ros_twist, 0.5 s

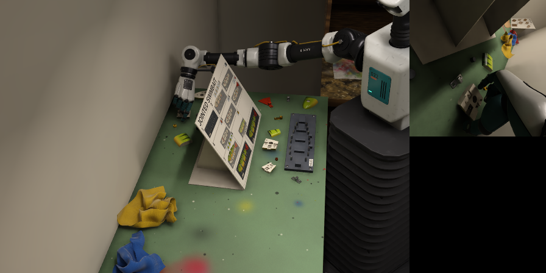R 484 -596 19, 32 -17 -93, 48 88 0, 49, tips 15 3 124, 15 90 125, 7 44 75, -10 40 66, -21 39 60. Base. Camera 1279 866 1226, -40 -67 -63, -83 56 -5

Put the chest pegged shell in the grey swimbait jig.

twist: {linear: {x: 0.000, y: 0.000, z: -0.001}, angular: {x: 0.00, y: 0.00, z: 0.00}}
gripper: {position: 0.033}
thumb: {thumb_x: 0.000, thumb_y: 0.016, thumb_z: 0.000}
index: {index_x: 0.000, index_y: -0.017, index_z: 0.000}
middle: {middle_x: 0.000, middle_y: 0.000, middle_z: 0.000}
ring: {ring_x: 0.000, ring_y: 0.000, ring_z: 0.000}
little: {little_x: 0.000, little_y: 0.000, little_z: 0.000}
cmd_vel: {linear: {x: 0.000, y: 0.000}, angular: {z: 0.000}}
